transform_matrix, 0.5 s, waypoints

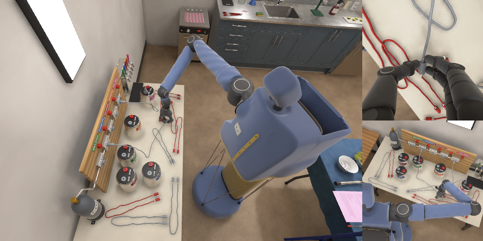R 424 -580 64, -1 1 -100, 71 -71 -1, 9, tips 0 -17 176, 15 13 178, -15 17 178. Base. Camera 657 349 1460, -21 -53 -82, -95 29 6
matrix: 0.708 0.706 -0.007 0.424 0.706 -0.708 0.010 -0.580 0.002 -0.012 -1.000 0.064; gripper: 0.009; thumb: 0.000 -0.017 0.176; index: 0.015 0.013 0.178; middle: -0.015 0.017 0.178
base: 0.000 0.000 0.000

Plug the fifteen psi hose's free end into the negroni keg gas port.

matrix: 0.598 0.800 0.044 0.488 0.795 -0.599 0.092 -0.510 0.100 -0.020 -0.995 0.153; gripper: 0.000; thumb: 0.000 0.007 0.164; index: 0.015 -0.006 0.170; middle: -0.015 -0.004 0.170
